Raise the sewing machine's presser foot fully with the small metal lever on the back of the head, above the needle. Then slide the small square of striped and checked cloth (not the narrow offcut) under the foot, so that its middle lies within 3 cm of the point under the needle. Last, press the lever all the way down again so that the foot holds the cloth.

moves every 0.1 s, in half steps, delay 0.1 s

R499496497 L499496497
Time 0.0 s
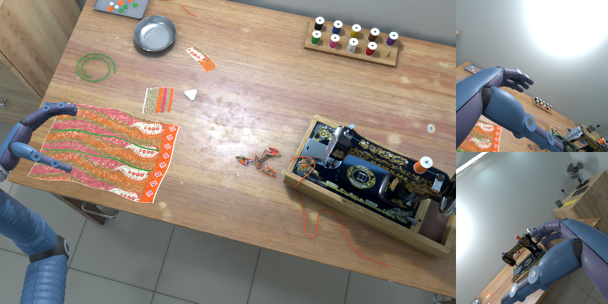C570 R569735207462506592593500538116t515473639i523611642m506611642r489611637e555842096 L411729342599509506506502400116t515527639i523389642m506389642r489389637e360847297

R499490497e506486481 L497490496
R497476496e514454444 L496476495e502486496
R497458494501500498500e516426424 L497458494501500498500e503470495
R495446493e514412428 L497446494e503458495
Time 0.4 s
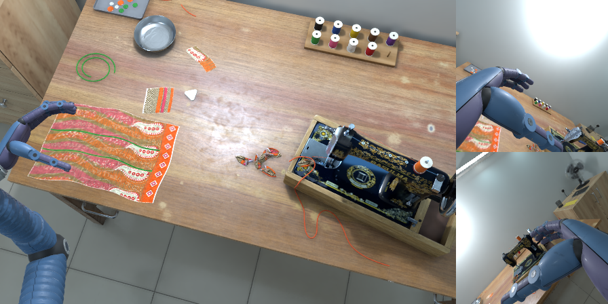C570 R569733208463506593593500538116t515473639i523611642m506611642r489611637e556838091 L411727342599508506506502400116t515527639i523389642m506389642r489389637e360845298

R498442495e513408439 L497442496e500450500
R499446497e510418453 L498446499e501454498
R501454498e502430462 L501454498e502458496
R501462498e498440470 L501460498e504464493
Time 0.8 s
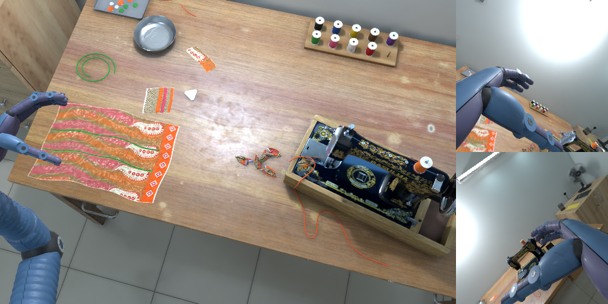C570 R568721207462506592593499538116t515473639i523611642m506611642r489611637e560818078 L410715342600508506506502400116t515527639i523389642m506389642r489389637e359834298

R502462496e497442471 L501460498e504466493
R501460498e499440472 L501458498e503464495
R501462498e498438470 L502458496e504464493
R501474498e493444467 L502470496e508472486
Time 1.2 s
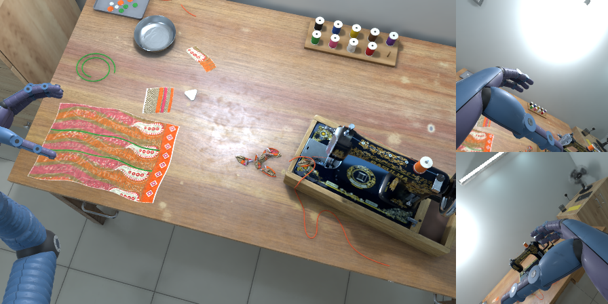C570 R568711207463506593593499538116t515473639i523611642m506611642r489611637e560805071 L410706342600508506506502400116t515527639i523389642m506389642r489389637e360825297

Re493464471 Le504488484
R500498496499500502500 L499496497
L499498497499500502500
hold
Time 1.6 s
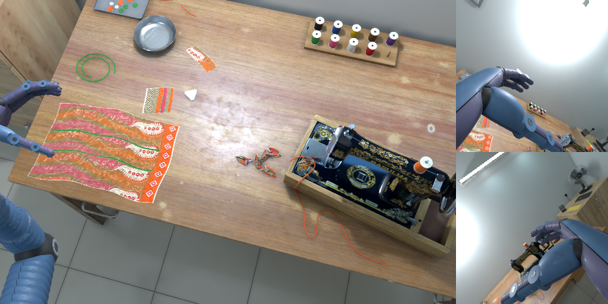C570 R569710207462506592593500538116t515473639i523611642m506611642r489611637e559796065 L411704342599508506506502400116t515527639i523389642m506389642r489389637e361822295

hold
L505498498
L515504501502502501500
L529512505501504503500
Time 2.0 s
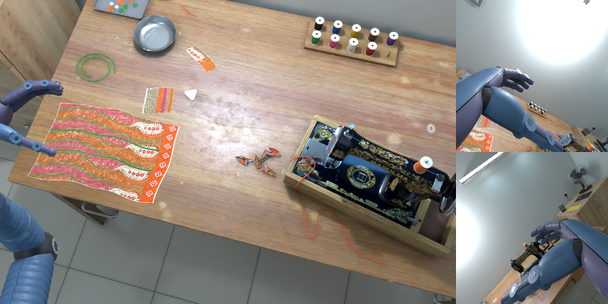C570 R569710207462506592593500538116t515473639i523611642m506611642r489611637e559796065 L412704343599509506505502400116t515527639i523389642m506389642r489389637e360822295

R499498497 L539520508501504503500
L553530511502506505500
R499496497 L566536513502508505500
L577542517502510505500
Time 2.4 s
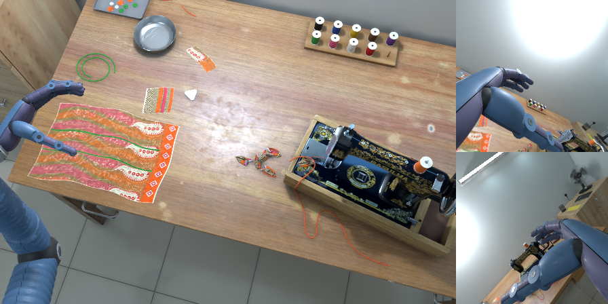C570 R569710207462506592593500538116t515473639i523611642m506611642r489611637e559796065 L422711345599512502501503400116t515527639i523389642m506389642r489388637e362824293

L584548521502510508500
L587550520502510508500
L588550518502510508500
L589550521502510508500
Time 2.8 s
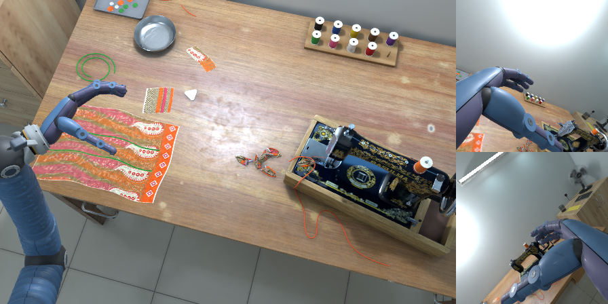C570 R569710208462506592593500538116t515473639i523611642m506611642r489611637e559796065 L440722350598518494493504400116t515527639i523389642m506389642r489388637e365828290

L589550521501510507500
L589550521501510507500e527508496
L589550521502510508500e528504499
L590550519501510510500e526500503
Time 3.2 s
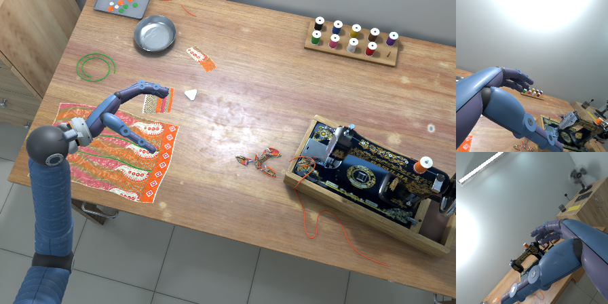C570 R569710207462506592593500538116t515473639i523611642m506611642r489611637e559796065 L459734355596524486485504401116t515527639i523389642m506389642r489388637e370830288

L588550518501510510500
L587550520502510508500
L589550521502510508500
L591550522501510507500
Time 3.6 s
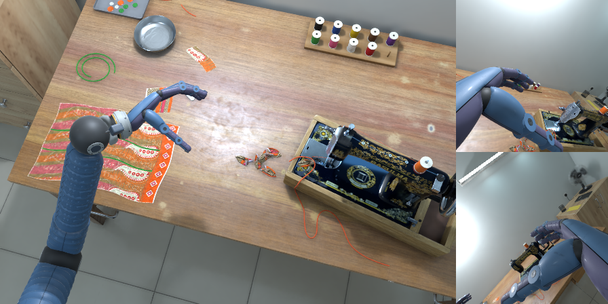C570 R569710207462506592593500538116t515473639i523611642m506611642r489611637e559796065 L479747359593530479476504403116t515527639i523389642m506389642r489388637e375830290

L589548521501510507500
L589548521502510508500
L589550521502508508500
L589550521502508508500
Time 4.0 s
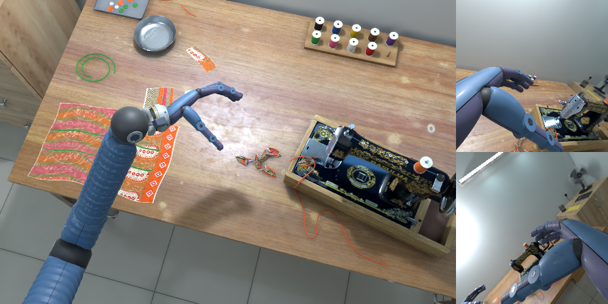C570 R569710208462506592593500538116t515473639i523611642m506611642r489611637e559796065 L498759365589536471468503405116t515527639i523389642m506389642r489388637e382828293

L590548519502510508500
L590548519502510508500
L587550520501510507500
L581544519501508507500
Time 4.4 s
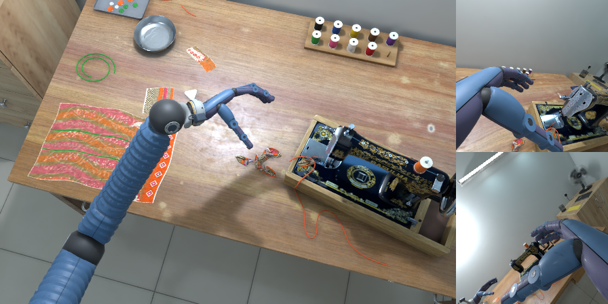C570 R569710208462506592593500538116t515473639i523611642m506611642r489611637e559796065 L517771369584542465461502408116t515527639i523389642m506389642r489388637e392824296

L570538518502506505500
L559528514502506505500
L547522510502504505500
L533514506503502504500
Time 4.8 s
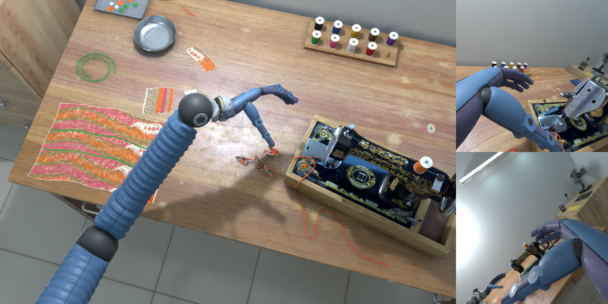C570 R569710208462506592593500538116t515473639i523611642m506611642r489611637e559796065 L532780373580546460455500411116t515527639i523389642m506389642r489388637e402820299

L520510502502502501500
L509502500
L503496499
hold
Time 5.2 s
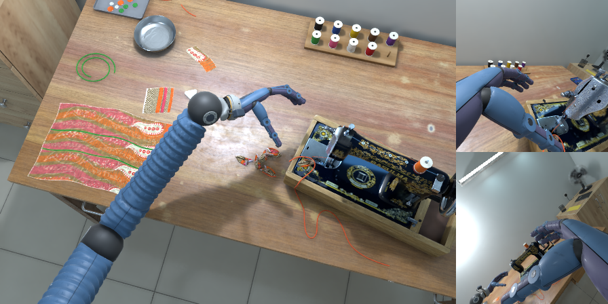C570 R569710207462506592593500538116t515473639i523611642m506611642r489611637e559796065 L536782374579547460454501411116t515527639i523389642m506389642r489388637e406819299

hold
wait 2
L497494496
L496490495
hold
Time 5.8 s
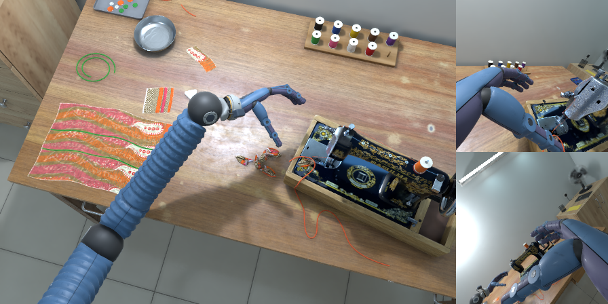C570 R569710207462506592593500538116t515473639i523611642m506611642r489611637e559796065 L536782374579547460454501411116t515527639i523389642m506389642r489388637e406819299

hold
hold
L512498502
L527500510
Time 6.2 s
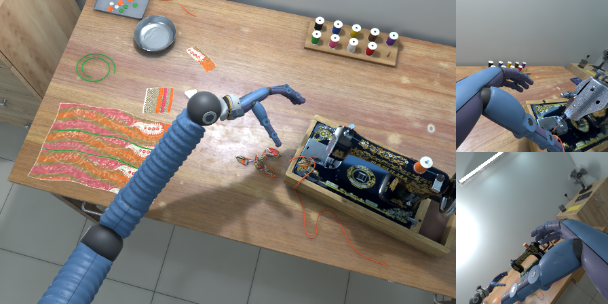C570 R569710207462506592593500538116t515473639i523611642m506611642r489611637e559796065 L536782374579547460454501411116t515527639i523389642m506389642r489388637e406819299

L547504519
L561506526
L571508529499500502500
L572508530
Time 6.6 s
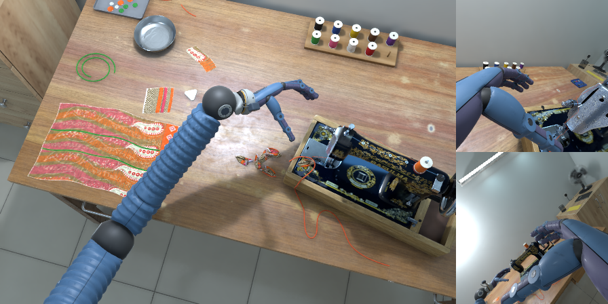C570 R569710208462506592593500538116t515473639i523611642m506611642r489611637e559796065 L547784379579547459454500411116t515527639i523389642m506389642r489388637e414815301

L572508530
L570508531
L569508528
L566508525
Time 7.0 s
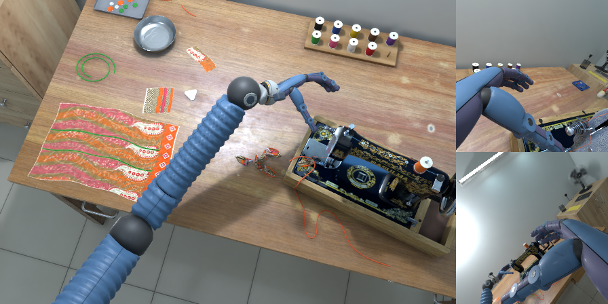C570 R569710207462506592593500538116t515473639i523611642m506611642r489611637e559796065 L562786386578547459453500412116t515527639i523389642m506389642r489388637e429806303

L559508509
L549508494
L541508483
L536508476
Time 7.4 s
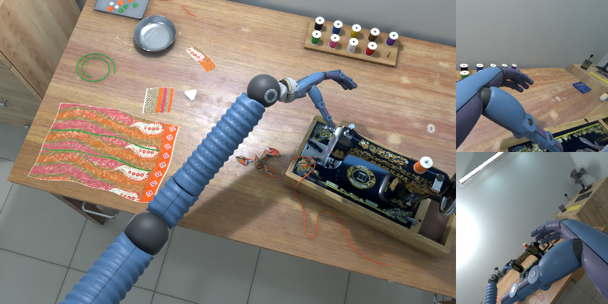C570 R569710207462506592593500538116t515473639i523611642m506611642r489611637e559796065 L574789388578547459454500411116t515527639i523389642m506389642r489388637e440799302

L535508473
L532508474500500500500
L529504475
L523496478
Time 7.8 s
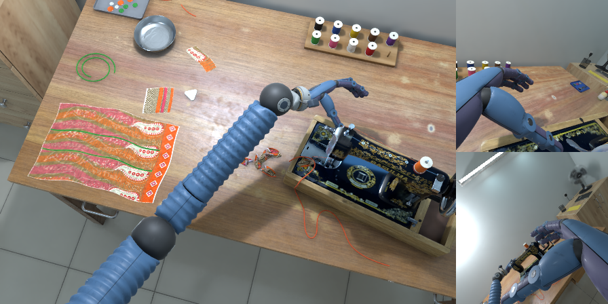C570 R569710207462506592593500538116t515473639i523611642m506611642r489611637e559796065 L582792383578547459454500411116t515527639i523389642m506389642r489388637e445799300

L513486484
L505478491
L502474501
L503472506
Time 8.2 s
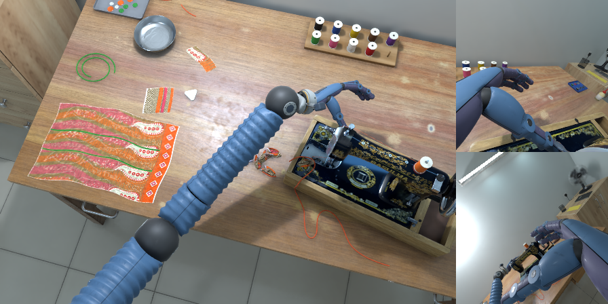C570 R569710207462506592593500538116t515473639i523611642m506611642r489611637e559796065 L585790381578547459454500411116t512526639i523389642m506389642r489388637e447798298

L503468506t504501500
L503466506t505502500
L503466504t506503499
L502470501t507504499
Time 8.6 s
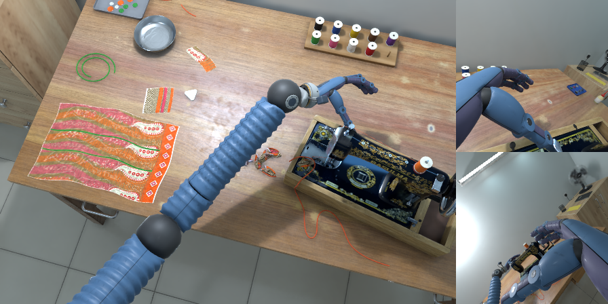C570 R569710207462506592593500538116t515473639i523611642m506611642r489611637e559796065 L586785383578547459453500412116t512525639i523389642m506389642r489388637e449795300

L500472500
L499476497
L499486497t503502499
hold
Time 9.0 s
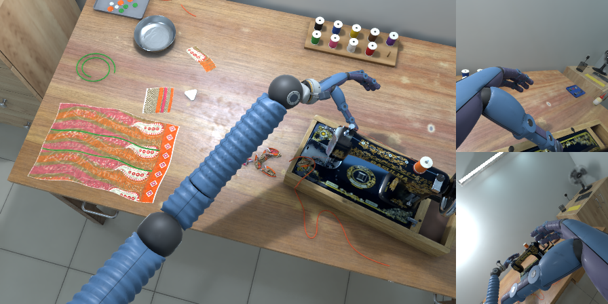C570 R569710207462506592593500538116t515473639i523611642m506611642r489611637e559796065 L586781384578547459453500412116t515526639i523389642m506389642r489388637e450792301

L497490496t504504499
hold
Lt505505498
hold
Lt503498501i500502500m500502500r500502500
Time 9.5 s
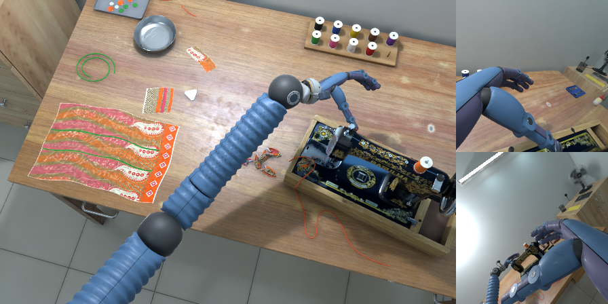C570 R569710207462506592593500538116t515473639i523611642m506611642r489611637e559796065 L586781384578547459453501412116t514526639i523389642m506389642r489388637e450792301

L495492502t501494502i500505500m500505500r500505500
L488490505t501490502i500508500m500508500r500508500
L480492512t500490501i500510500m500510500r500510500
L472494519t499492503i500511500m500511500r500511500
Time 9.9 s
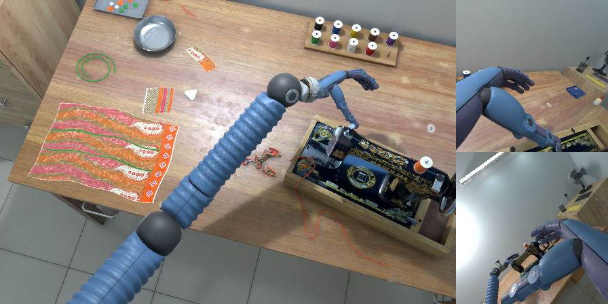C570 R569710207462506592593500538116t515473639i523611642m506611642r489611637e559796065 L585780385578547459454500411107t516518641i523396642m506396642r490395637e450792301

L458488527t499489500i500511500m500511500r500511500
L444480531i500511500m500511500r500511500
L429472534t500491499i500510500m500511500r500510500
L419468536502500501500t500495500i500510500m500511500r500511500
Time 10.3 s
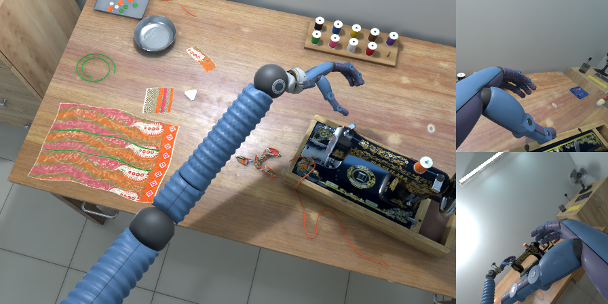C570 R569710207462506592593500538116t515473639i523611642m506611642r489611637e559796065 L575778391578547459454500411080t515505642i523410642m506410642r490409637e445791304

L412468532505502503500i500511500m500511500r500511500
L408472527509502505500t501496498i500511500m500511500r500511500
L401476524511502508500t501494499i500511500m500511500r500511500
L399482518516502513500t500495500i500511500m500511500r500511500
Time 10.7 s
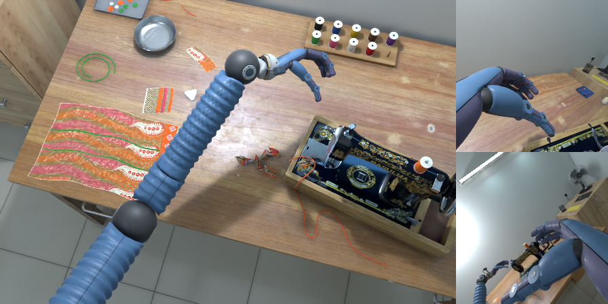C570 R569710207462506592593500538116t515473639i523611642m506611642r489611637e559796065 L556772398577551461453503412062t515501643i523424642m506424642r490423637e433793309

L398486513519504515500t500493501i500505500m500505500r500505500
L395490509523504517500t500491501i500505500m500504500r500504500
L392490510524504515500t500489501
L394490511524504515500t500497500i500501500m500501500
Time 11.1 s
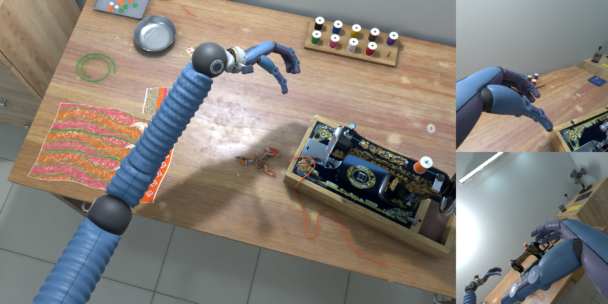C570 R569710208462506592593500538116t515473639i523611642m506611642r489611637e559796065 L533772401569565468451510413045t515493644i523433642m506432642r490432637e416796314

L395490509523504517500t500492501i499506499m500503499
L396490507523504517500t500499500i500501500m500501500
L396492507523504517500t500495500i500499500
L395496509523504517500t500491501i500502499m500502500
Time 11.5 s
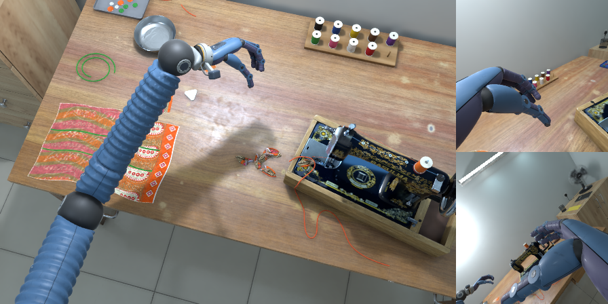C570 R569710207462506592593500538116t515473639i523611642m506611642r489611637e559796065 L510771404560577479447519417036t515486644i523436642m506435642r490433637e397796316

L398504508521504516500t500498500i500499500m500499500
L400514507519504515500
L402526508519502515500
L404534509517502514500
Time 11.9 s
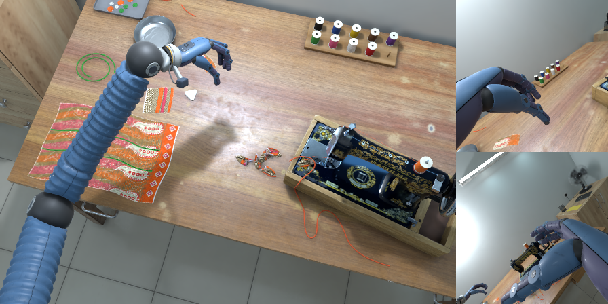C570 R569710207462506592593500538116t515473639i523611642m506611642r489611637e559796065 L488775407550586491443525422034t515483644i523435642m506434642r490433637e377796317

L407542509516504513500i500499500
L407542509517504511500
L405544508517502511500
L406544506517502514500
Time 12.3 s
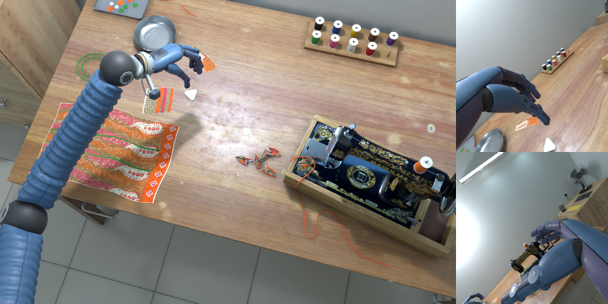C570 R569710207462506592593500538116t515473639i523611642m506611642r489612637e559796065 L470783409543590500439529426035t515484644i523434642m506433642r490433637e359799312

L408544507517502514500
L408544507516502513500
L407546509516502513500
L408544509516502513500
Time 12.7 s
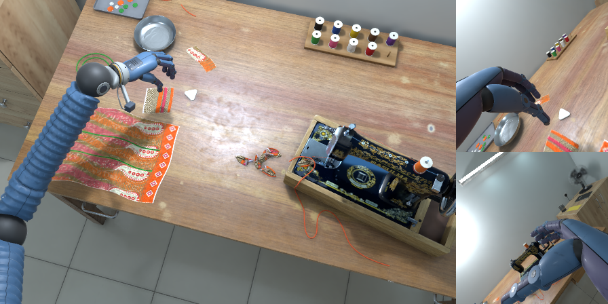C570 R569710207462506592593500538116t515473639i523611642m506611642r489611637e559796065 L446795412533594512435532431035t515484644i523434642m506433642r490433637e344803305

L419538506515502510500
L432532504513502509500
L451522503510502507500
L467512502506500506500
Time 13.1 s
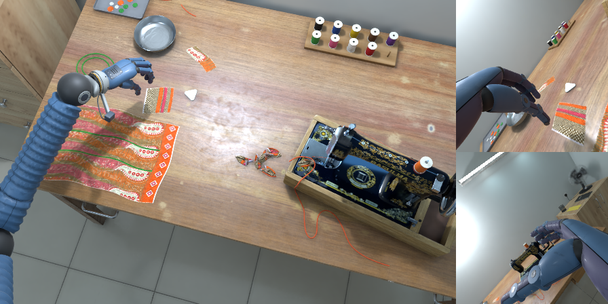C570 R569710207462506592593500538116t515473639i523611642m506611642r489611637e559796065 L430804414526594522432534435035t515484644i523434642m506433642r490433637e335807297

L484504500
hold
hold
hold
L499496497
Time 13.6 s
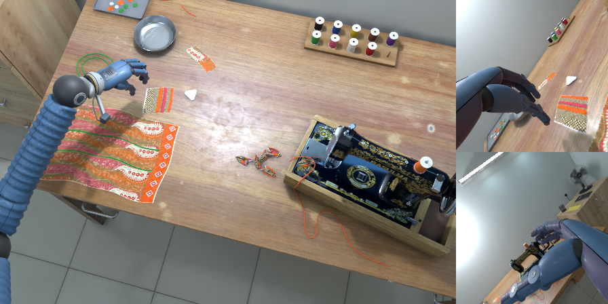C570 R569710208462506592593500538116t515473639i523611642m506611642r489611637e559796065 L426806415525594523431534436035t515484644i523434642m506433642r490433637e333808295

hold
L500496496
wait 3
L504504497498500504500
L506512497493500508500
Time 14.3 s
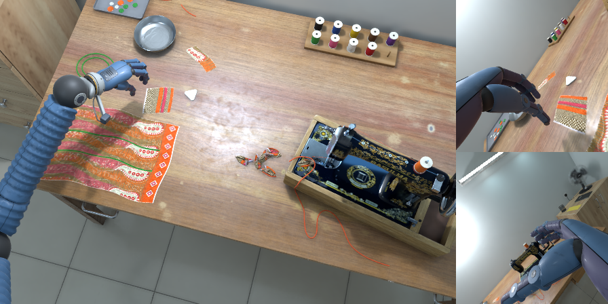C570 R569710207462506592593500538116t515473639i523611642m506611642r489611637e559796065 L427806414525594523431534436035t515484644i523434642m506433642r490433637e333808295

L512526495488500514500
L515538494482502520500
L517546493478502524500
L518548492477500526500
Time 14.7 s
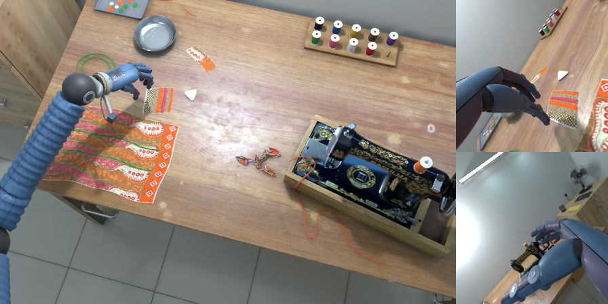C570 R569710207462506592593500538116t515473639i523611642m506611642r489611637e559796065 L429813413515598514428521434035t515484644i523434642m506433642r490433637e334804299

L517548493479500523500
L513544493482500520500
L507536495488500514500
L505526496493500508500
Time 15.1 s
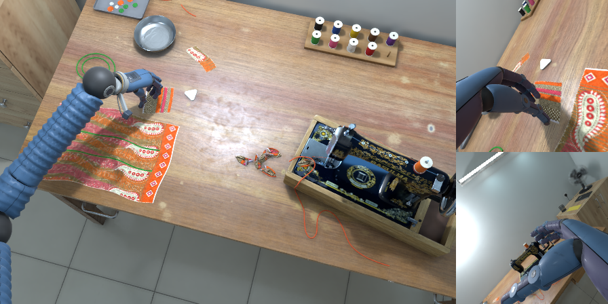C570 R569710208462506592593500538116t515473639i523611642m506611642r489611637e559796065 L431823412500600500426500432035t515484644i523434642m506433642r490433637e338796306

L502520496498500504500
L502514496499500502500
L499508497
L499502497
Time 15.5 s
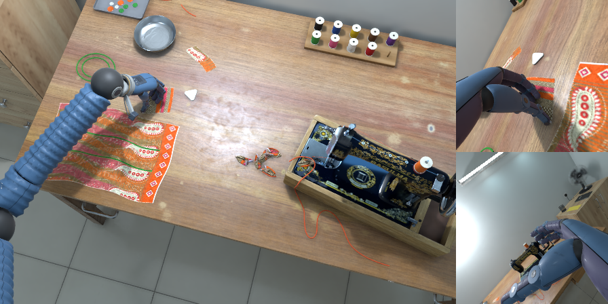C570 R569710207462506592593500538116t515473639i523611642m506611642r489611637e559796065 L432829411494600495427492432035t515484644i523434642m506433642r490433637e340796307

L499502497
hold
Li501499501
hold
Lt500498500i501499501m500501500r500502500
Lt500495500i500503501m500504500r500505500
hold
